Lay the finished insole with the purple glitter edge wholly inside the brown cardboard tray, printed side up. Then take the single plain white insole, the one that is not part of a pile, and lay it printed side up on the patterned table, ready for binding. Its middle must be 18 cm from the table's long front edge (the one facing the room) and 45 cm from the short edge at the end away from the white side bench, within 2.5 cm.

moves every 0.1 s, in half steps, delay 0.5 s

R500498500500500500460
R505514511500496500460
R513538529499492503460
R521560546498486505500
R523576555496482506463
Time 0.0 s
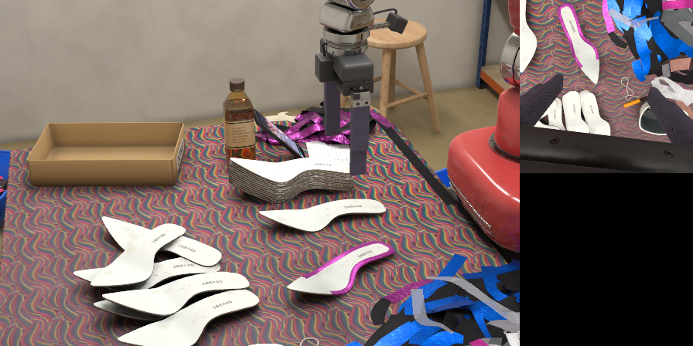C529 R527663555499600500521500402128

R523584560495478507500
R526588561496476509500
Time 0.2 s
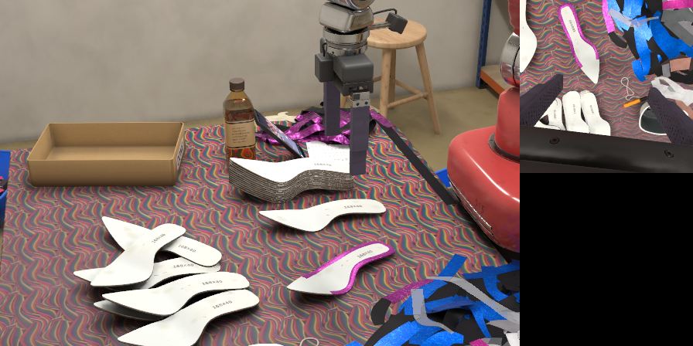C529 R527663555499600500521500402128

R526588561496476509500
R525588559497476508500
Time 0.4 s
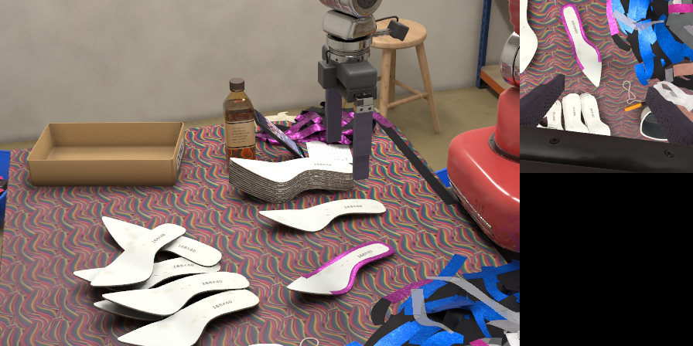C529 R529669559498600499525499403119

R523588560497476508500
R524590557496474509500
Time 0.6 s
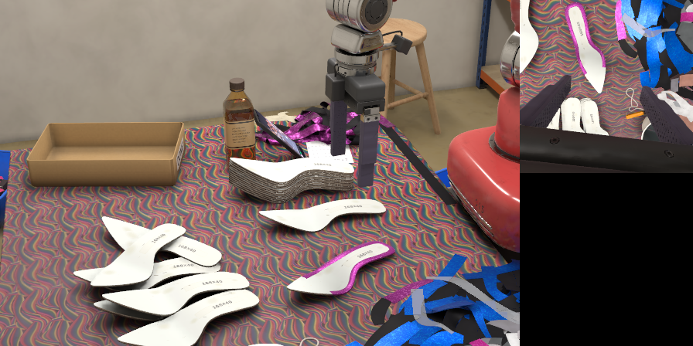C529 R531675563497600498530499405105

R522590554496476509500
R521592550497480508500
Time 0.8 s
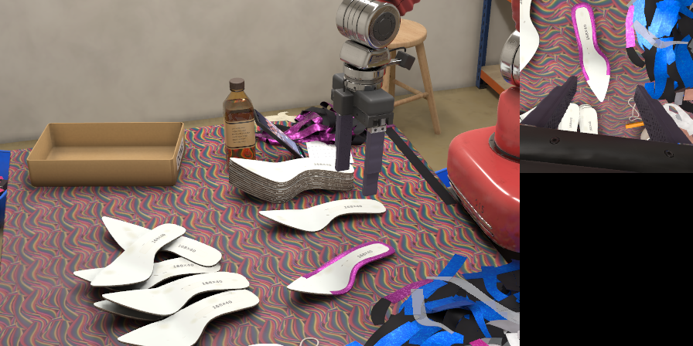C529 R534688571493600495541498409086

R517586543498484505500
R513574529498488505500
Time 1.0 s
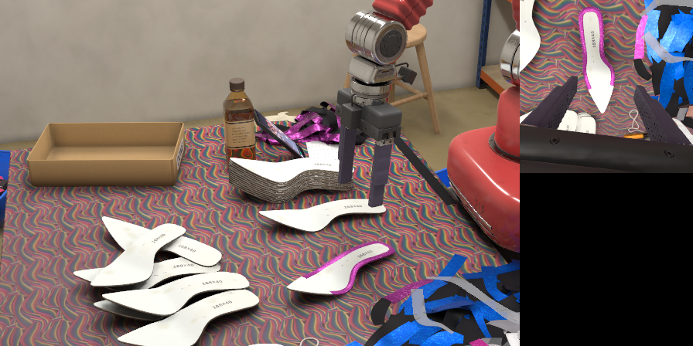C529 R537697578491599493549498413086

R506548517
R504520507501498502500
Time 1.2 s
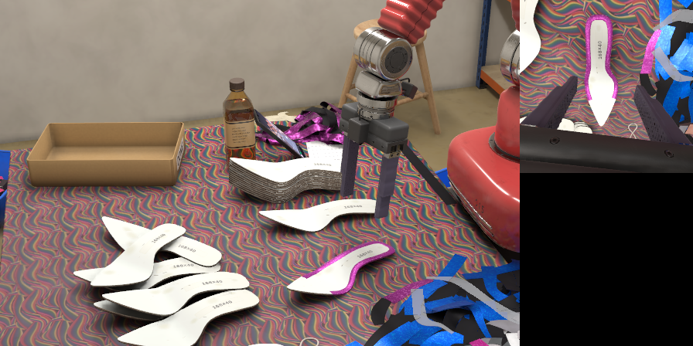C529 R539707584489599490557498418086

R501502502
hold
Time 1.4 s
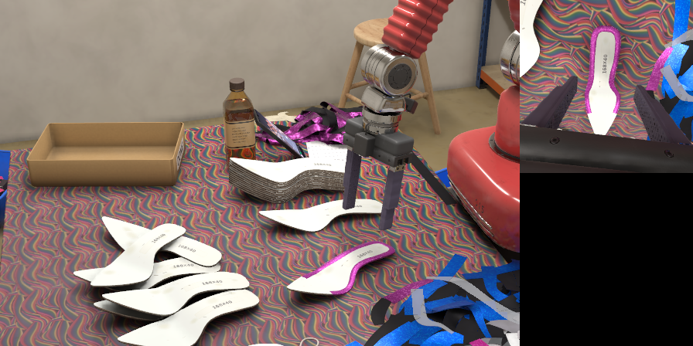C529 R541718589487598488563499422086

hold
hold
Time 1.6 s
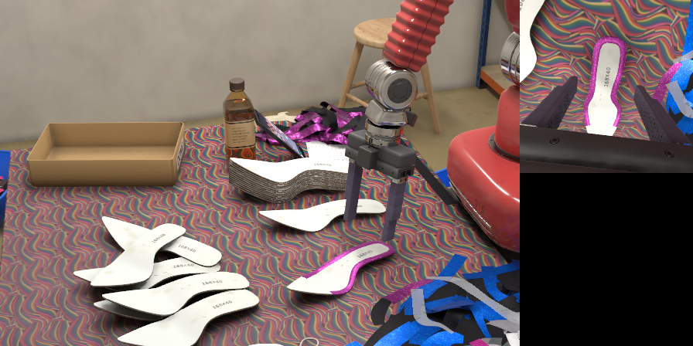C529 R542725592486598487566500424086

hold
R499496498
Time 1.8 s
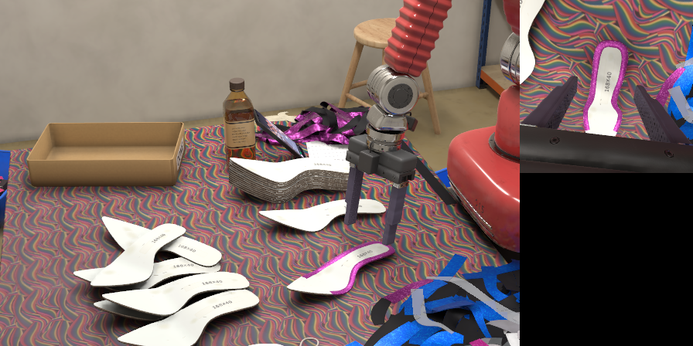C529 R543727592485598487566500425086

hold
R502496499
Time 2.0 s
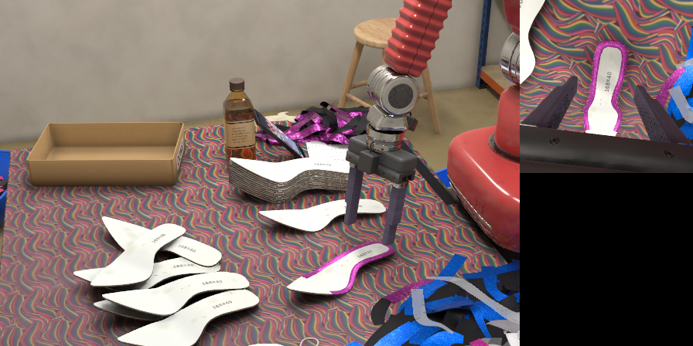C529 R542727592485598487566500425086

hold
hold
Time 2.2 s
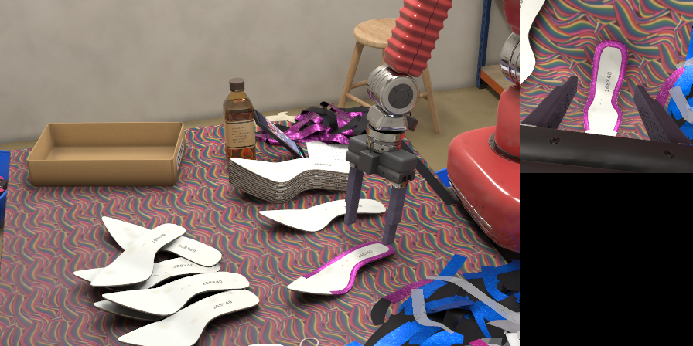C529 R542726592485598488566500425086

R499518498
R498538496
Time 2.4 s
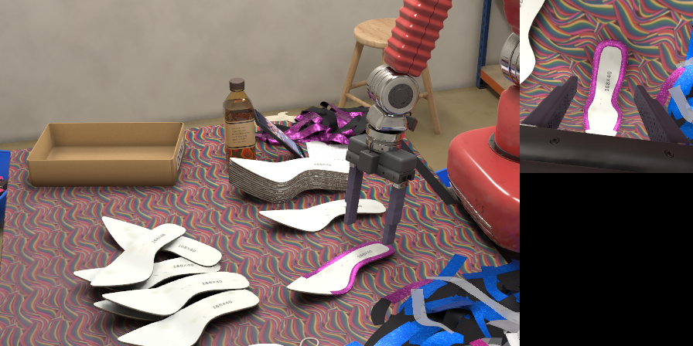C529 R542726592485598488566500425086

R498548496500498500500
R498544496
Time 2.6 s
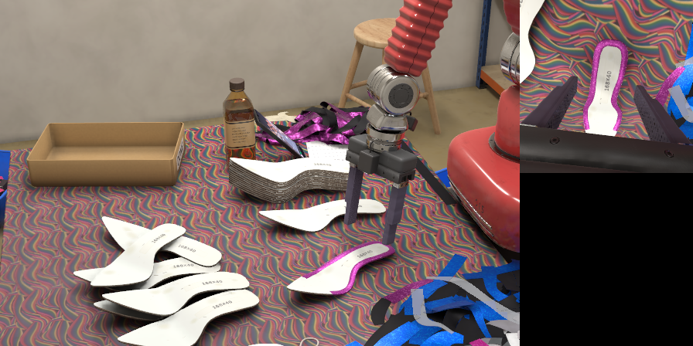C529 R543726592485598488566500425086

R499536498
R499524498
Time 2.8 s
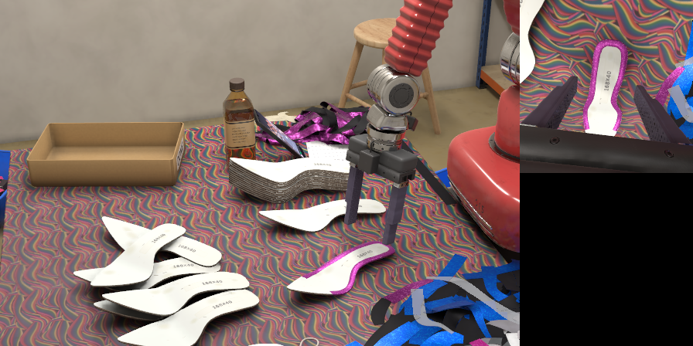C529 R542726592485598487566500425086

R500512500
R500502500
